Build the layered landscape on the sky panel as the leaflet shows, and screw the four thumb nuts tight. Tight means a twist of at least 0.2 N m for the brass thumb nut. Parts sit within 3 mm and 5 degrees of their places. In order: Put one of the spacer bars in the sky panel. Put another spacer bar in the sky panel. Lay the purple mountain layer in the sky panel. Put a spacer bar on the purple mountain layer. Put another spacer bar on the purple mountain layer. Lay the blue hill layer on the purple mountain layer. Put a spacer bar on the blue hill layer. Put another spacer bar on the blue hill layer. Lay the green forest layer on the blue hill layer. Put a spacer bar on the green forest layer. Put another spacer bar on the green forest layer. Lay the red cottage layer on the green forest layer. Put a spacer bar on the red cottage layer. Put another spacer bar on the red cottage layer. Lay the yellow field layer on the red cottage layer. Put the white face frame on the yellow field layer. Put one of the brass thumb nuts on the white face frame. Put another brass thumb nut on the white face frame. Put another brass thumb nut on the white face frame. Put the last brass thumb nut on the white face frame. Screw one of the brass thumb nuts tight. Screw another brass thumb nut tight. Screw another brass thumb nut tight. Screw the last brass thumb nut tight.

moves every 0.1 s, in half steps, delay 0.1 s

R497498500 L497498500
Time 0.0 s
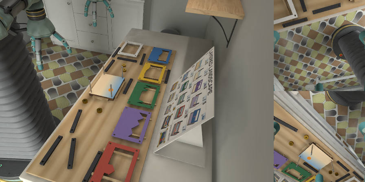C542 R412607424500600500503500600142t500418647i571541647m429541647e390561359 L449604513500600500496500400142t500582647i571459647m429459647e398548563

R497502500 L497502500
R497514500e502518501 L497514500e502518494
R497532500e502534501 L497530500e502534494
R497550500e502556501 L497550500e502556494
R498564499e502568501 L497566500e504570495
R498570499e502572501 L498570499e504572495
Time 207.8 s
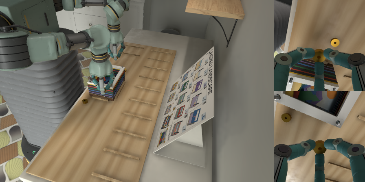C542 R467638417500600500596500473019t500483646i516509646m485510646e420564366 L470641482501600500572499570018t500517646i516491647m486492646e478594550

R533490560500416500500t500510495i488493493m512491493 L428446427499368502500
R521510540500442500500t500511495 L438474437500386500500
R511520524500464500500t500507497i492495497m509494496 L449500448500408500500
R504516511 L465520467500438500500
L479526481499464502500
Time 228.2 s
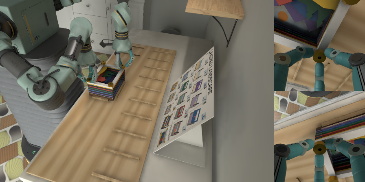C542 R446642433500600500590500543026t500480647i518511647m481511647e426610372 L483642461500600500439500579026t500521647i518490647m481489646e476563529

R497480500500412500500 L496480502500410500500i508495500m493496501
R497480500500376500500 L496480502500376500500t500506500m496497500
R497482500500362500500 L497482500500362500500
R497486503500390500500i501500500 L499486502500390500500m499499500
R499492502502432501500 L499492502500432500500
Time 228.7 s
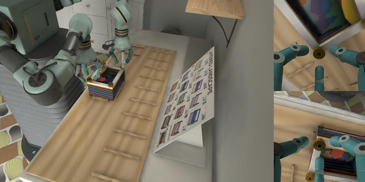C542 R446639432501600500541500591044t500470647i526515647m474515647e427600369 L483639461500600500402500521044t500530647i526485647m475485646e476563530

hold
hold
R497496500500498500500
hold
hold
Lt500507502i507496502m494496502
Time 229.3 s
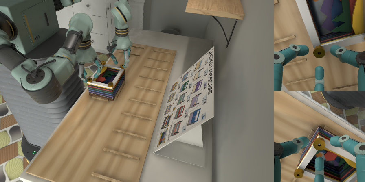C542 R446639432500600500529500596044t500470647i526515647m474515647e426599369 L483638461500600500400500508044t500530647i526485647m474485647e476563530

Lt500524505i521488505m479488505
Lt500541502i535480502m465480502
Lt500539498i536479497m463479497
Lt500525496i525486495
Lt500514496
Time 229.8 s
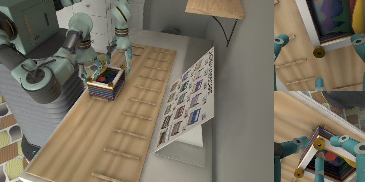C542 R446639432500600500529500596044t500470647i526515647m474515647e426599369 L483638461500600500400500508137t500577649i566462648m433462648e476563530

hold
hold
Lt500499500m499499500
Rt500498500i501501500m499501500 Lt500499500
Rt500488503i510506503m490506503
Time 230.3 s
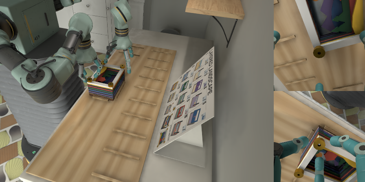C542 R446639432500600500529500596045t500470647i526515647m474515647e426599369 L483638461500600500400500508142t500582646i571459647m429459647e476563530

Rt500472504i526515504m474515504
Rt500458501i536521501m463521501
Rt500463497i534519496m466519496
Rm479512495
Rt500490497i510506497
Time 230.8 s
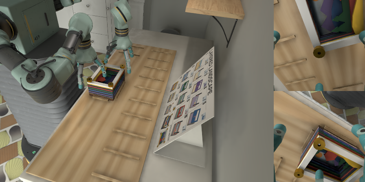C542 R446639432500600500529500596140t500421648i568539648m432539648e426599369 L483638461500600500400500508142t500582646i571459647m429459647e476563530

hold
hold
hold
R499498502500486500500t500510500i494496500m506497500 L497498500500486500500t500493500i494503500m506504500
R499498502500468500500t500513500i489494500m510494500 L497498500500466500500t500487500i490506500m511506500e504516501
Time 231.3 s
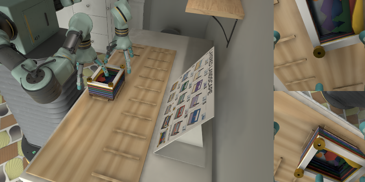C542 R446639433500600500528500596142t500420647i569540647m431540647e426599369 L483638461500600500400500507142t500580647i569460647m431460647e476563530

R499498502500434500500t500511500i490494500m510494500 L499498502500432500500t500488500i490506500m509506500
R499498502500402500500t500508500i491495500m509495500 L499496502500400500500t500492500i491505500m509505500
R499496502500372500500t500506500i490494500m509495500 L499496502500370500500t500495500i490505500m509505500
R499496502500352500500t500505500i490494500m509495500 L499496502500350500500t500496500i490505500m509505500
R497496500500342500500t500505500i491495500m509495500 L496498502500340500500t500495500i491505500m509505500
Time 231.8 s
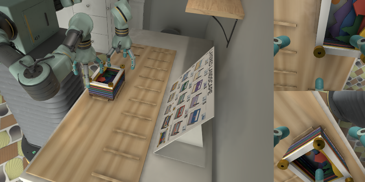C542 R446639433500600500466500594108t500436647i552530647m447531647e426593367 L483638461500600500416500446109t500565647i552470647m447469647e477566530

R497496500500338500500t500506500i490494500m509494500 L497496500500336500500t500493500i491506500m509505500
R497496500500336500500t500508500i490494500m510494500 L497496500501334498500t500492500i491506500m509505500
R497496500502336501500t500508499i490494498m510494499 L499496502500332500500t500491500i490506499m509506500
R499496502502336501500t500508500i490494494m510494495e495464496 L499498502500332497500t500492500i490506494m510506496
R499498502502336501500t500508500i490494489m511494490 L499498502498332499500t500492500i489506490m510506492
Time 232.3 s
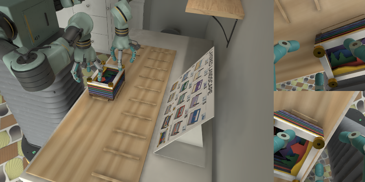C542 R446638432500600500401500515077t500447646i537521644m462522645e425583366 L483638461500600500509500400078t500553647i537479645m461478646e478570531

R499498502500336500500t500508500i489494488m511494487 L499498502500332500500t500492500i489506488m511506488
R499498502500336500500t500512494i490495492m510495491 L499498502500332500500t500489494i490505491m510506489
R497496500500336500500t500512490i491495496m509495495 L497498503500332500500t500488490i491505495m509505493
R497496500500334500500t500512488i497498499m503498499 L497498500500334500500t500488488i496502499m508504498
R497498500502334501500t500511492i496498500m504497500 L497498500500334500500t500488492i496503500m505503500e504540501
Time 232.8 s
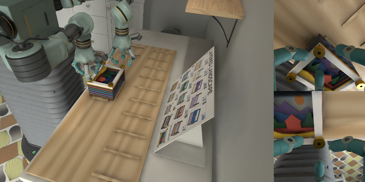C542 R446638433500600500440500420042t500465637i523513633m477514633e424576367 L483638461500600500593500463043t500535637i523487633m477487633e479575532

R497498500502334501500t500509496m503498500 L497498500500334500500t500491495m503502500
R499500502502336501500t500506499i498499500 L499498502500332500500t500493498i498501500
R500498500500336500500m501500500 L499500502500332500500t500505502i498501499m502501499
R499498502500336500500t500495501i497498498m504498498 L499500502500332500500t500497500i499500500m501500500
R497498500500336500500t500502500i500499500m501500500 L499502502500334500500
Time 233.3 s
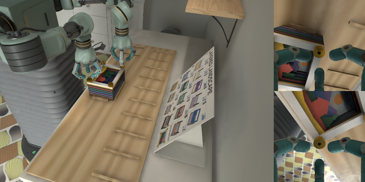C542 R446639432500600500543500410033t500473633i520512632m480512632e423569367 L483638461500600500575500566034t500529634i520488632m480489632e480582532

R497500500500336500500m499500500 L497502500500342500500m499500500
R499500502502336501500i501501501 L497502500500354500500i501500500
R499502502502344501500t500502499m499500500 L497502500500374500500
R500502500500356500500 L499502502500396500500
R499502502500376500500 L499504502500422500500
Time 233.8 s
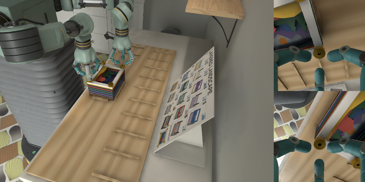C542 R446639432500600500600500492031t500477633i520512633m480511632e423564369 L483639461500600500492500600031t500523633i521488633m479489633e480589531

R499502502500398500500 L499504502500446500500
R497502500500426500500
R497504500500448500500
R497502500500470500500
L497498500
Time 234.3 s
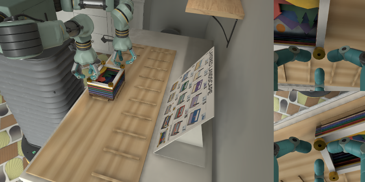C542 R446640432500600500591500542031t500477632i520512633m480511632e423562369 L483640461500600500469500595031t500523633i521488633m479489633e480591531

hold
hold
hold
R499512502 L497512500
R497526503 L497526500
R497532503 L497532500
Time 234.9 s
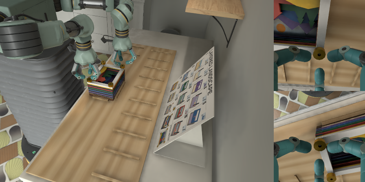C542 R447641432500600500590500544031t500477632i520512633m480511632e423563369 L483641461500600500469500595031t500523633i521488633m479489633e480592531

R497526503 L499528502
R499516502 L499516502
hold
hold
hold
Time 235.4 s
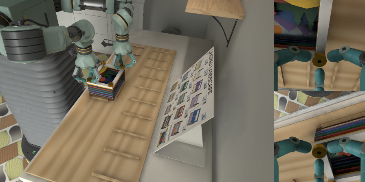C542 R446645433500600500590500544031t500477632i520512633m480511632e424565370 L483645461500600500469500595031t500523633i521488633m479489633e480595531

hold
Rt500505500i495497500m504498500 Lt500495500i495502500m504502500
R499498502 L499500502
Rt500504500m504498500 Lt500496500i495503500m504502500
R499498502500508500500t500501500i495497499m504498500 L497500500500506500500t500501500i496503500m504502500
R499498502500548500500t500498500i500499499m504498500 L497498500500546500500i500501500m504502500
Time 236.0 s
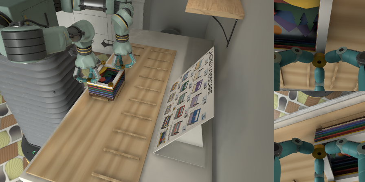C542 R446646433500600500590500544022t500481633i516509633m483510633e424565370 L483646461500600500469500595022t500519633i516490633m483491633e480595531

R499500502500596500500t500501499i497498498m503499498 L497498500501590498500t500501500i499501499m501500500
R497500500500636500500t500504497i493497495m505497495 L497498503500628500500t500497498i496502497m503501497e501474498
R497500500498656499500m505496496 L496498502500648500500t500496498i494504496m505502496
R496498499498664499500t500504498i492497496 L497498503500654500500t500496498i493505496m506503496
R497498500498668499500t500504498i492496495m506495496 L497496503500658500500t500496498i493506496m506503497
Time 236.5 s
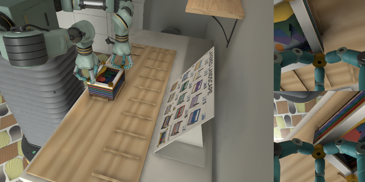C542 R447646433500600500597500478019t500482631i515508632m485510632e425570369 L483646461500600500532500595020t500519632i514490632m485492632e480590531

R496498502500668500500t500505498i491496495m507495496 L497496503500658500500t500496498i493506495m507503496
R496498502500668500500 L500496503500658500500t500495497i492507494m508504495
R496498502500668500500m507495495 L500498503500658500500
R496498502498668499500 L500496503500658500500
R496498502498668499500 L500496503498660499500
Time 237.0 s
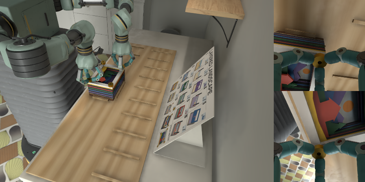C542 R447646433500600500524500403019t500482632i515508632m485510632e425577367 L483646461500600501598500520019t500518631i514490632m485492632e480583531

R496498502498668499500e503552497 L500496503498660499500
R497498503498668499500 L500496503500660500500
R497498503500670500500 L502496501500658500500
R497498503500670500500 L500496500500658500500
R497498503498668499500 L500496500500658500500
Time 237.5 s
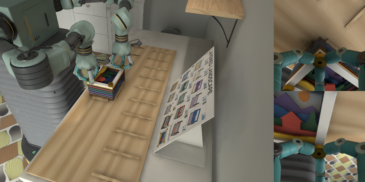C542 R447646432500600500424500435019t500482632i515508632m485510632e425587366 L483646461500600501566500425019t500518631i514490632m485492632e479577531

R497498503498668499500 L500496500500658500500
R499498504498668499500 L500496500500660500500
R499498504498668499500 L500496500500660500500
R499498504498668499500e502562510 L500498500500660500500
R499498504498668499500 L498498499500658500500
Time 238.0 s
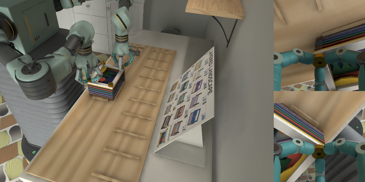C542 R446646432500600500408500539019t500482632i515508632m485510632e425596367 L483646462500600500469501405019t500518631i514490632m485492632e478571530

R500498503500668500500 L497498500500658500500
R500498503500668500500i490497494 L497498500500658500500
R500498503498668499500 L497498500500660500500
R500498503498668499500 L497496500502660501500
R499498502498668499500 L497498500502660501500
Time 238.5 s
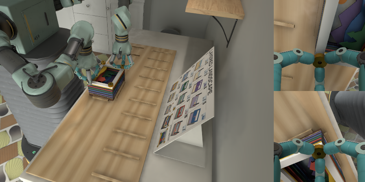C542 R446646433500600500494500600019t500482632i515508632m485510632e426607369 L483646461501600500402501479019t500518631i514490632m485492632e477567529

R499498502500666497500 L497498500502656501500
R499498502498660499500 L496498502500650500500
R499498502500620500500 L496498502500612500500
R499498502500574500500 L496498502500568500500
hold
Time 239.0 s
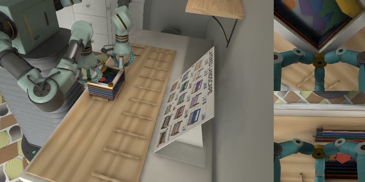C542 R447646433500600500580500560019t500482632i515508632m485510632e426614372 L483646461500600500425500566019t500518631i514490632m485492632e477565528

hold
hold
hold
Rt500504498i493497496m506496497 L497496503t500496498i493506495m507503496
R497496500500490500500t500501499i497499499m502498499e499490494 L497496503500492500500t500499499i497502498m503501498
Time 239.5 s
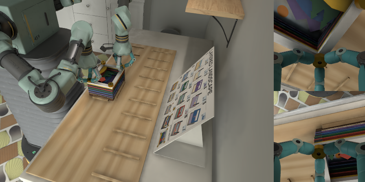C542 R447646433500600500585500552019t500482632i515508632m485510632e426614372 L483646461500600500431500573019t500518631i514490632m485492632e477565528

R497496500500450500500t500499500i501500500m499500500e499462482 L497496503500450500500t500501500i501500500m499500500
R497496500500402500500t500498500i502501500m498501500 L497496503500402500500t500502500i502499500m498499500
R497498500500364500500t500497500i503502500m498502500 L496496502500362500500t500503500i503499500m497499500
R499498502502344501500t500497500i503502500m497502500 L497496500500344500500t500504500i502498500m497499500
R499498502502336501500 L499498502500336500500t500502500m498499500
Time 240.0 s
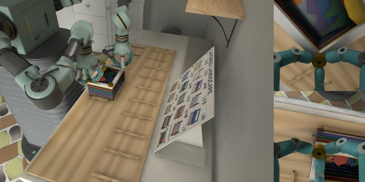C542 R446646433500600499542500591026t500478632i518510632m482511632e426606369 L483646461500600500403500522026t500522632i517489633m482490632e477566529

R499496502502334501500i502501500 L499498502500334500500i502499500m498499500e506526505
R497496500502334501500t500499500 L499498502500332500500t500500501i502500500
R497496500500334500500i501501500m499500500 L499498502500332500500t500501501i502500500m499499501
R497498500500332500500 L499498502500332500500
R497498500500332500500 L499498502500332497500m499499500
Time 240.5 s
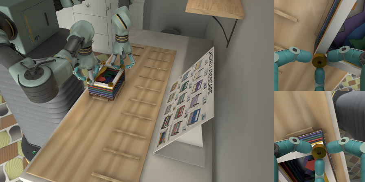C542 R446646433500600500438500579030t500477632i520511632m480512632e425595367 L483646461500600500436500423030t500523632i520488633m480489633e478570530

R499498502500332500500 L497498500501332498500
R499496502502332501500 L497498500500332500500
R499496502502332501500 L497496500500330500500
R497496500500332500500 L499498502498330499500
R497498500500332500500 L499498502498332499500e505538507
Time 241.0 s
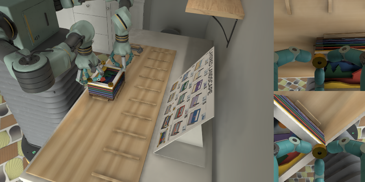C542 R447646433500600500402500480030t500477632i520511632m480512632e425585366 L483646461500600500540500408031t500524633i520488633m479488632e479575531

R497498500500332500500 L497498503500332500500
R499498502500332500500 L497498500500332500500
R499496502500332500500 L497496500500332500500
R499496502500332500500 L497498500500332500500
R497498500500332500500 L497498500500332500500
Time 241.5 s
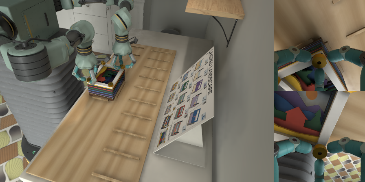C542 R447646433500600500474500403030t500477632i520511632m480512632e425576367 L483646461500600500600500495031t500524633i520488633m479488632e480582532

R497498500502332501500 L499498502500332500500
R497498500502332501500 L499498502500332500500
R500498500500332500500 L499498502500332500500
R499498502500332500500 L497498500500332500500
R499496502500332500500 L497498500500332500500
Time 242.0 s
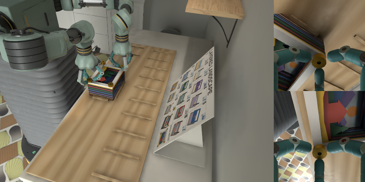C542 R447646433500600500575500434030t500477632i520511632m480512632e424569369 L483646461500600500550500587031t500524633i520488633m479488632e480589532

R499496502499336502500 L497498500500334500500
R499496502500350500500 L499498502500348500500
R497498500500366500500 L499498502498366499500e497546495
R497498500500384500500 L499498502501384498500e493568487
R497498500500416500500 L497498500500416500500e491568485
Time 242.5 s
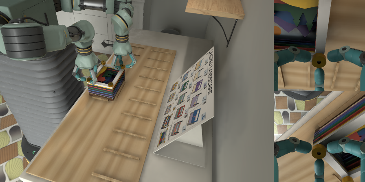C542 R446646433500600500597500524030t500477632i520511632m480512632e424563371 L483646461500600500456500590031t500524633i520488633m479488632e479597531

L497498500500450500500
R499498502500478500500
hold
hold
hold
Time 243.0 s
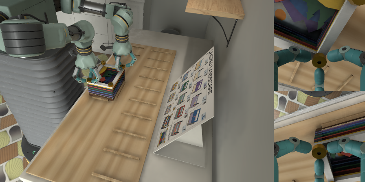C542 R447646433500600500589500545030t500477632i520511632m480512632e424562371 L483646461500600500438500578031t500524633i520488633m479488632e479603530

Rt500503500i497498500m503498500 Lt500496500i497502500m503501500
R497500500t500505500i496498500m504498500 Lt500495500i496503500m504502500
Ri496498500m504498500 L499500502t500495500i496503500m504502500
R497500500500508500500t500504500i496498500m504498500 L499500502500508500500t500496500i496503500m504502500
R499498502500550500500t500498500i500500501m504498500 L499500502500550500500t500502500i500500499m504502500
R499498502500598500500t500499500i498499499m502499499 L499498502500596500500m504503500
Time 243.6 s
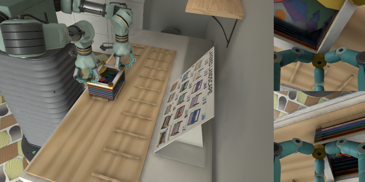C542 R446646433500600500590500543021t500482632i516510633m484510633e424562371 L483646461500600500439500579021t500518633i516490633m484491633e479603530

R499500502500636500500t500502498i495497496m504497496 L499498502500636500500t500498498i496503497m502501498
R497498500500656500500t500506497i492495494m507495494 L497498500500656500500t500494497i492505496m505503496
R496498502500664500500i492495495m507494495 L496496502500664500500t500492496i490507494m508504494
R496496502498668499500i493496496 L496496502500668500500t500494497
R496496502498668499500 L497496503500668500500
